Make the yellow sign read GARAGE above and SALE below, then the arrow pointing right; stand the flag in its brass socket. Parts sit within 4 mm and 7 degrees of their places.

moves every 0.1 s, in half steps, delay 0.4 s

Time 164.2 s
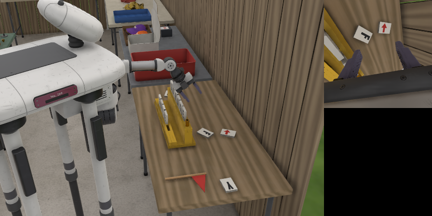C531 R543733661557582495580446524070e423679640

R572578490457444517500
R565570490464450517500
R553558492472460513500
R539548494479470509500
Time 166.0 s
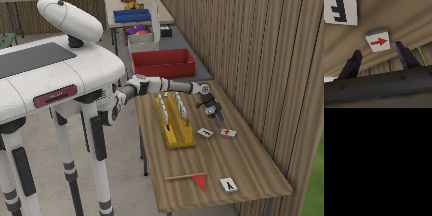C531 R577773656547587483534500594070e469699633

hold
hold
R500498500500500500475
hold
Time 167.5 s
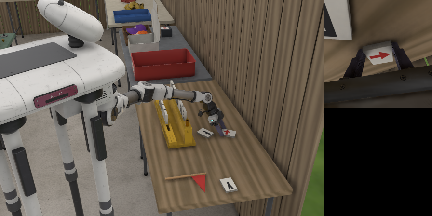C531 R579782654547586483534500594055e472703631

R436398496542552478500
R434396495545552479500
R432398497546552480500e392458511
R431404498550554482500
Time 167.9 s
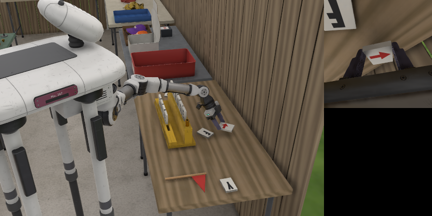C531 R572766654552585487550483585055e456692638

R428410498554554481500
R424420496559556480500
R421426496561556483500
R419430497565554485500
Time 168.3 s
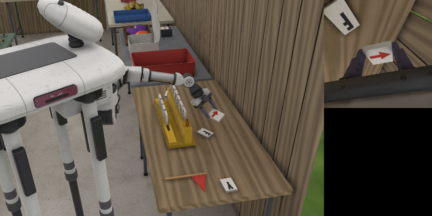C531 R558744653560580494571450549055e433681641

R419432497567552486500
R418448498569552487500
R415468498574552488500
R417502497573548491500
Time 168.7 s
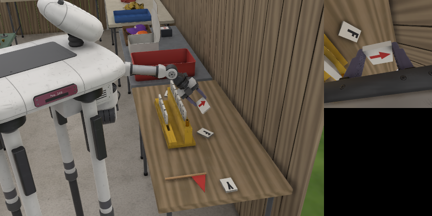C531 R541727652569572502572431490055e409676637

R422536497571542495500
R433576498564536496500
R442602499554530496500
R451608497546524499500
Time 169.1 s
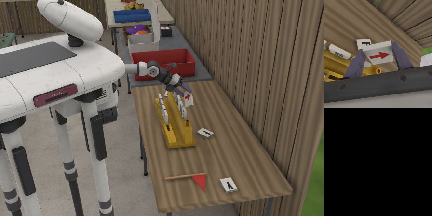C531 R525718651577563509554444438055e392677629

R457598499540520501500
R466580503531516503500
R474566506521510501500
R485548507513506500500e499506498
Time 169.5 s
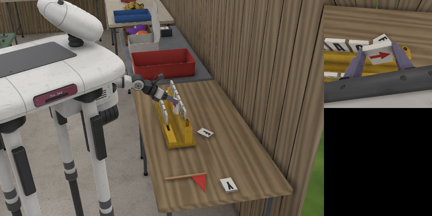C531 R509734650583553517529485406055e374692616

R492530509e504500505
R496512508501500502500e504496505
R500504503e503496503
hold
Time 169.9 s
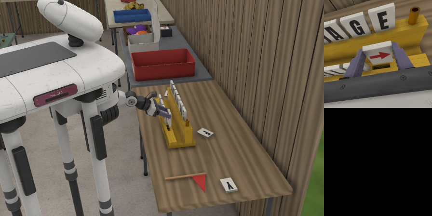C531 R503751650585549519519505402055e371696612

hold
R501506502
R502514506497502500500
R502514506
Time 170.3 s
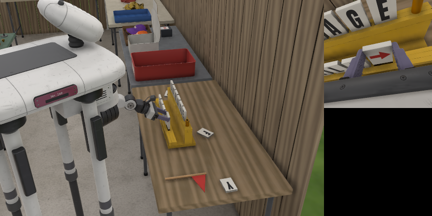C531 R502753651585550520519507402055e372695613

R500510503
R499512498
R499514498
R502510499
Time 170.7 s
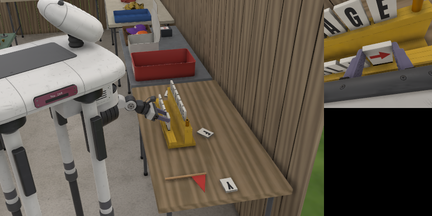C531 R502755652585550518518505402055e374692616

hold
hold
hold
hold
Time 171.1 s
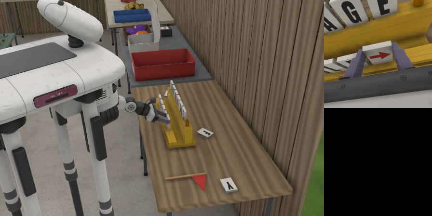C531 R502758652585550518518505402055e373695615

hold
R500498497
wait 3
R502508499496500498500
R501514502493500498500
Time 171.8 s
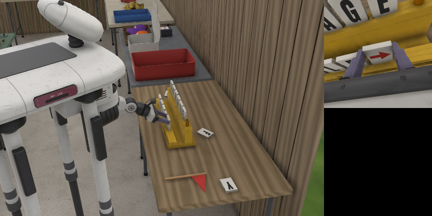C531 R502758652585550519518506402055e373695615

R501518502
R501514502496500501510
R500508500497500500503
hold
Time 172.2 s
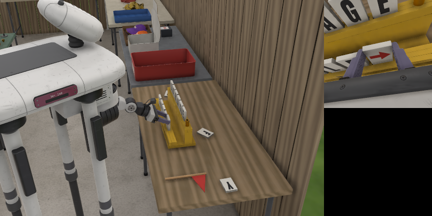C531 R502759652585549518519504402055e375693616

hold
R500502503
hold
hold
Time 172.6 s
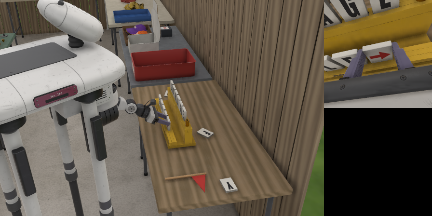C531 R502761652585550517518502402056e377690619

hold
hold
hold
hold
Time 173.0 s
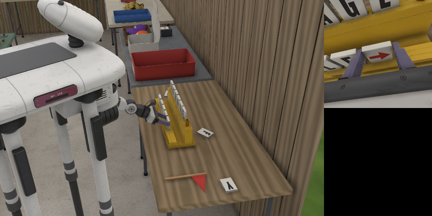C531 R502761652585550517518502402058e377690619

R498500501
hold
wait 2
R485490497
R471482490498500501500
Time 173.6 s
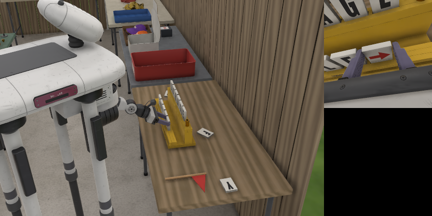C531 R502761652585550517518502402058e377688619

R475480474498500510500e472486476
R488482461496502517500e441576448
R493482457495500522500e456576456
R511484431493500532500e502536496
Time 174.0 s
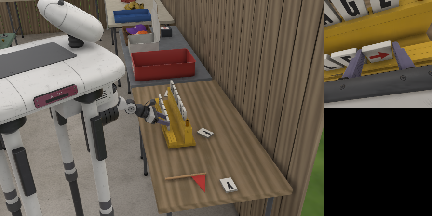C531 R500760652585550517519502402058e379678620

R530488410490498545478
R538494401491498552500
R536498400491500552500
R536500397491500552500
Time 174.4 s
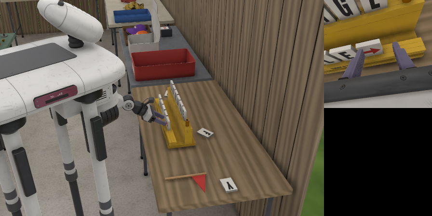C531 R497756645579559515518501402058e370689613

R535502395489500553500
R534504394489498553500
R534506394489498553500
R534506394491500552500
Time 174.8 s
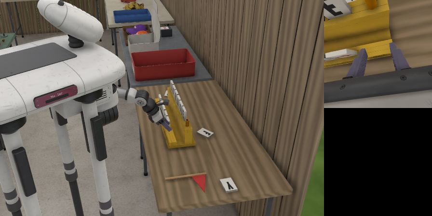C531 R504755624554584510518500402040e385687625

R534506394491500552500
R532506395489500553500
R532508398490500550500
R530508405490500545500
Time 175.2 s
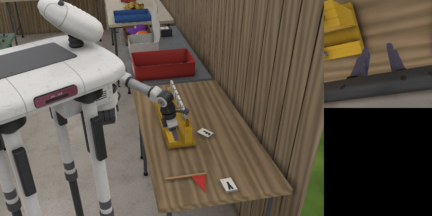C531 R513756599513599502519500402036e434679641

R526506416492500540500
R522506432493500532500
R516510448495500525500
R506514466496500517500
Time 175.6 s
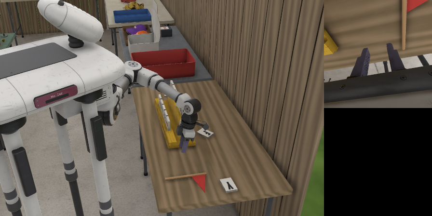C531 R520758578475597495520500402036e470682634

R502516480498500510500
hold
hold
hold
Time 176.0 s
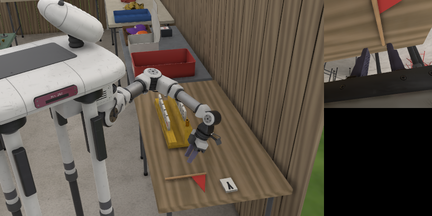C531 R524760564453588491520500402036e486687626

R500500500
hold
hold
hold
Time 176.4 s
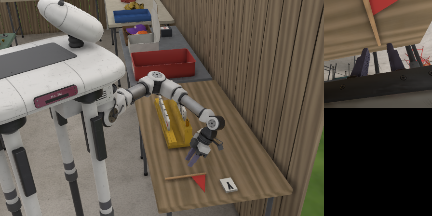C531 R524761563451586490520500402036e487688625

R490520500
R479540499
R470558499500502500500
R467564498
R470562499
R476554499
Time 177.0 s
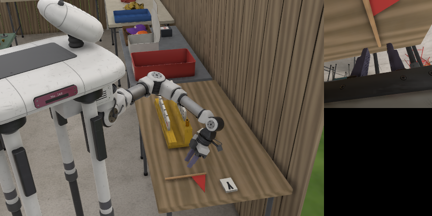C531 R523764563451587490520500402036e487689625

R484542500
R492530499
R497516500
hold
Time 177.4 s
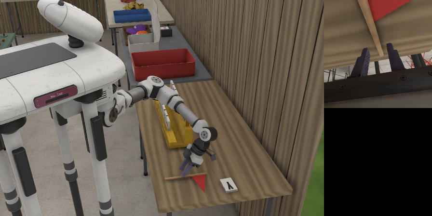C531 R516778562451587490519500402036e484696626

hold
R500500500500502500494
hold
hold
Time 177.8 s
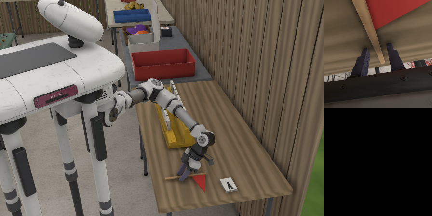C531 R514782562451587490519500402036e484698626

hold
hold
hold
hold
hold
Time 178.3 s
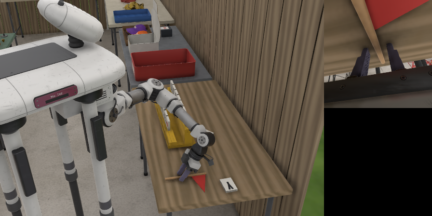C531 R514782562451587491518500402030e484698626

R500500500500500500470
hold
hold
hold
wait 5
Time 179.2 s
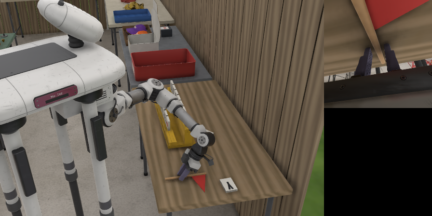C531 R514782562451587491518500402012e484698626

hold
R501480504500500497500
R502458512501500492500e480474517
R507444530502500477500e457458530
R512440549505500465500e429448543
R517434567506500454500
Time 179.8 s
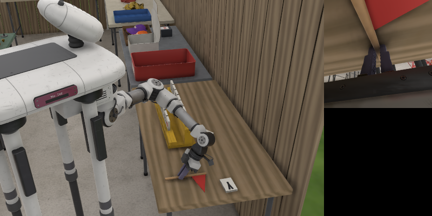C531 R514781562451587491518500402010e483697626

R519430576506500445500
R518428578508502444500
R520426580508502444500
R520428580508502444500
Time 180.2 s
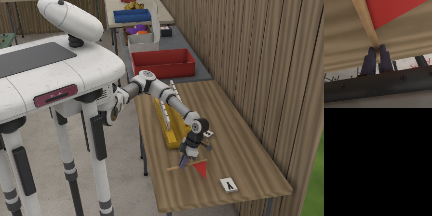C531 R517768572474596494518498402010e469686634

R520428580508502444500
R520430580508502444500
R519430583508500441500
R518430581508500441500
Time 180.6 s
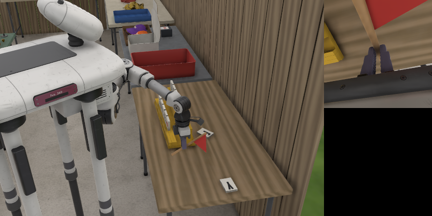C531 R521752589516599500516497401010e440676640

R517432580510500443500
R517438574509500448500
R514448567507500452500
R509462558506500461500
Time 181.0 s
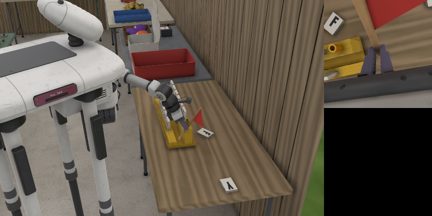C531 R524738604552585505514497401010e417677639

R504478549506500469500
R503498532503500482500
R500512518502500493500
R499512508
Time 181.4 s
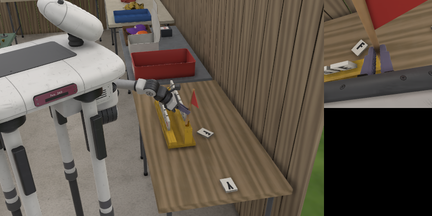C531 R528725620579560510513499401010e394688631

hold
hold
R500500500
R500500503
